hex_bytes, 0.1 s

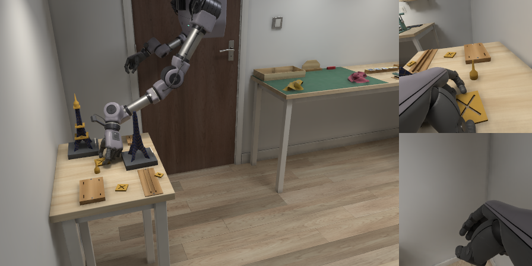R -428 508 2044, -19 76 -62, -96 0 29, 19, tips 15 30 124, 22 63 126, 5 64 126, -11 40 66, -27 38 59. L -415 697 1248, -41 89 -20, -53 -5 84, 32, tips 15 -14 110, 24 -79 111, 5 -44 68, -11 -40 60, -27 -38 55. Base. Camera 700, 0 41 91, 100 1 0

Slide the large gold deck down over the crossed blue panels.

800800800800800800CD68008008008008008008008008008008008008008008008118027DD800800800D2B800800800800800800800800800800800800800800800800800800
